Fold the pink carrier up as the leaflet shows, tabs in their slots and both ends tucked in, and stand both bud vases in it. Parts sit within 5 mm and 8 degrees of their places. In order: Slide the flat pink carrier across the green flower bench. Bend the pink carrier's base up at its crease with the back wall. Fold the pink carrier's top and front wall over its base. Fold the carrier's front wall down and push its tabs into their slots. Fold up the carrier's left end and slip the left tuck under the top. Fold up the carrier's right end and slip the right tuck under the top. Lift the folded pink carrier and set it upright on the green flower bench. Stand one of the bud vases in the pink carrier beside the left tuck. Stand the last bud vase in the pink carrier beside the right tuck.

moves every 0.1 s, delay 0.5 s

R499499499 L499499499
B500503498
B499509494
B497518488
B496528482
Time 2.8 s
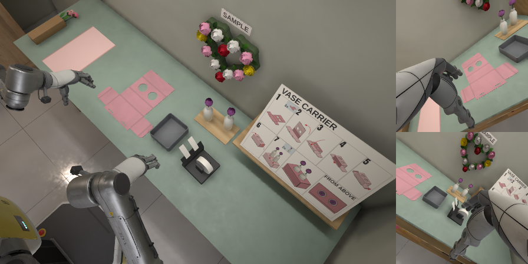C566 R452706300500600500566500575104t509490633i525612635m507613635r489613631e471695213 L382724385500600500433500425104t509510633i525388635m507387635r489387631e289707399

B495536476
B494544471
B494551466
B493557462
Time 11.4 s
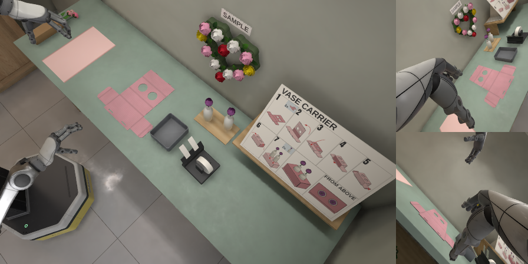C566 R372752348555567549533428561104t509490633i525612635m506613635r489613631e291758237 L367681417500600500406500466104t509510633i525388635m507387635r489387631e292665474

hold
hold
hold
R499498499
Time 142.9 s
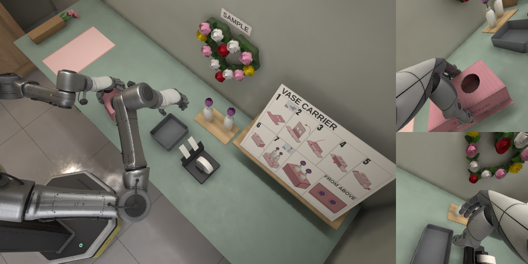C566 R473730375500600499583501556055t513515634i525587635m507587635r489587631e448712277 L403758404503600502417504444088t510502633i526397636m507398635r490398631e297737402

R523501509 L507516493500499500500t489480500
R537502514 L511525490500498500500t489480500
R543502517 L510525491t489480500
R544502517501501499500 L505519495t489480500
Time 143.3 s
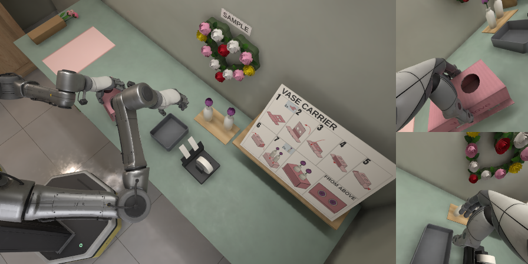C566 R473730375500600500583500556055t513515634i525587635m507587635r489587631e448712277 L403758403503600502417504444088t510502633i526397636m507398635r490398631e297737402

R543501517 L501511497t489480500
R542501517 L499506499t489480500
R542501517501501498500 Lt489480500m501506500
R536501514 Lt489480500
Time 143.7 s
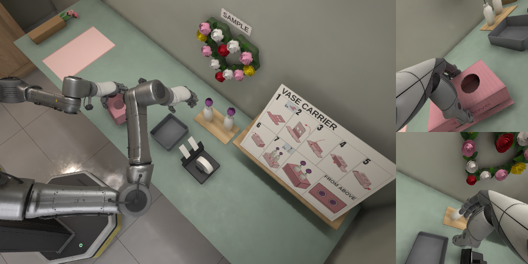C566 R485731379499600499583501556055t513515634i525587635m507587635r489587631e449710281 L406766401502600502418503442088t510502633i526397636m507398635r490398631e299739398

R520499507 Lt489480500r500506501
Lt489480500
R499498499 L498499499t489480500
Lt489480500r500505501
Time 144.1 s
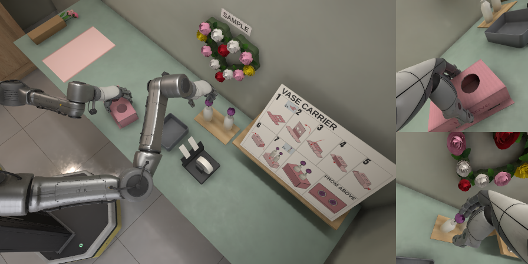C566 R504733387499600499583502555055t513515634i525587635m507587635r489587631e450706292 L408771400503600502418504442088t510502633i526397636m507398635r490398631e299741396

Lt493488500i500503500m500503500r500503500
Lt499498500i500501500m500501500r500501500
Lt500501500i500499500m500499500r500499500
hold
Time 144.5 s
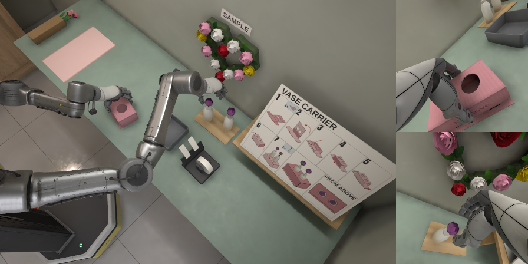C566 R512733390500600500584500555055t513515634i525587635m507587635r489587631e450702299 L408771400503600502418504442088t510502633i526398636m508398635r490398631e299741396

Lt500501500i500499500m500499500r500499500
Lt500501500i500499500m500499500r500499500
Lt499504500i500497501m500496500r500496500
Lt499506500i499494500m499492500r499492500
Li499495499m499492500r499492500
Li499496499m499495500
Li499497499m499498500
Lt500499500i499497499
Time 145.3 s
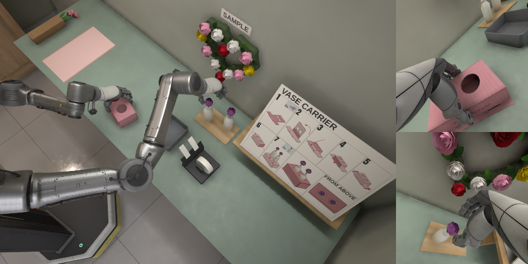C566 R512733390500600500584500555055t513515634i525587635m507587635r489587631e450703299 L407771400503600502418504442094t510505633i526395636m508396635r490396631e299741396

Lt500499500i500499500
Li500501500
hold
hold
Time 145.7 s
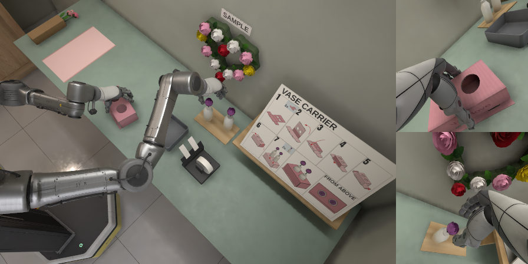C566 R512733390500600500584500555055t513515634i525587635m507587635r489587631e450703299 L407771400503600502418504442104t509511633i525388635m507388635r489387632e299741396

hold
hold
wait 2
Lt499505499i501492497m499491498r498492498
Lt499506498
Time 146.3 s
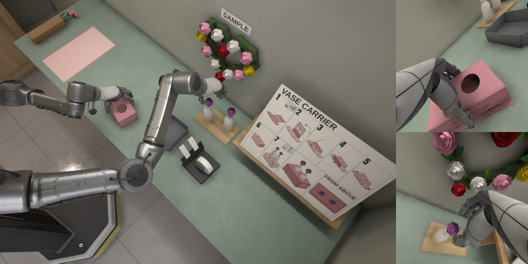C566 R512733390500600500584500555055t513515634i525587635m507587635r489587631e450703299 L407771400503600502418504442104t509510633i525388635m507387635r489387632e299741396

Li501492497m500491498r498492497
Lt500503499i501492497m500494499r499492497
Lt500503499i501493497m500495499r499492497
Li500497498m500496499
Li500497498m500497499
Lm500497500r500499499
Li500499500
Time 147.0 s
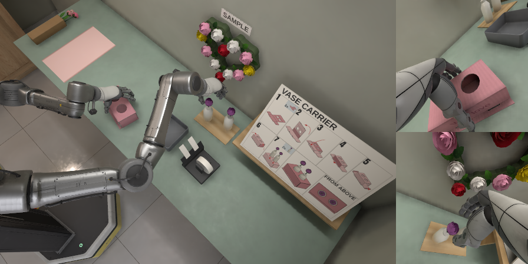C566 R512733390500600500584500555055t513515634i525587635m507587635r489587631e450703299 L407771400503600502418504442104t508516631i526378631m506377633r487378629e299741396

Lm500498500
Li500499500m500498500
Lm500498500
L499498500
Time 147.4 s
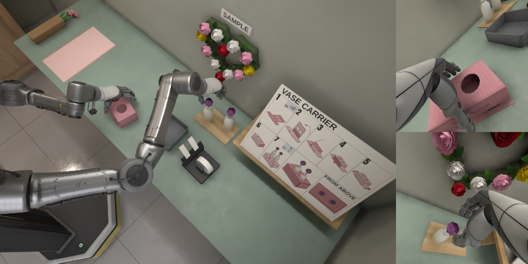C566 R512733390500600500584500555055t513515634i525587635m507587635r489587631e450703299 L407771400503600502418504442104t508519630i526373628m506372632r486371626e299741396

L499489500i500498499
L499479500
L498469499e508489509
L498465499e509482515
L499475500e507485513
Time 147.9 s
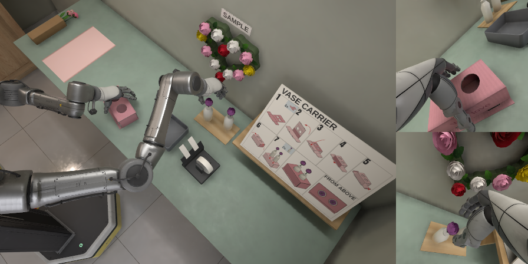C566 R512733390500600500584500555055t513515634i525587635m507587635r489587631e450703299 L407771400503600502418504442104t508519630i526372628m506369632r486371626e299741396

Li500501500e504493506
hold
hold
R497520500t501504500i500498500m500498500r500498500 L478496509500502499500i500501501
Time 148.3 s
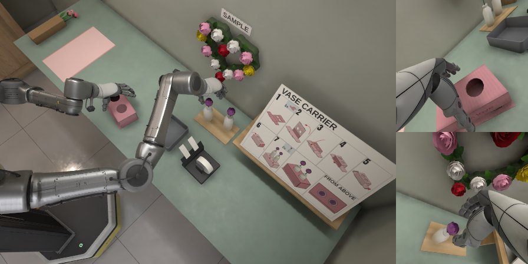C566 R512733390500600500584500555055t513515634i525587635m507587635r489587631e450703299 L407763400503600502418504442104t508519630i526371627m506368632r486371626e301739398

R497540500t501507500i500495500m500495500r500495500 L458493518501504499500i500502501
R496545500e492518502 L449492522501506499500i500500501
R497537500t501505500i500495500m500495500r500495500e493513502 L449492522500506499500
R498525499t501504500i500495500m500495500r500495500 L449492521500505499500i500499500
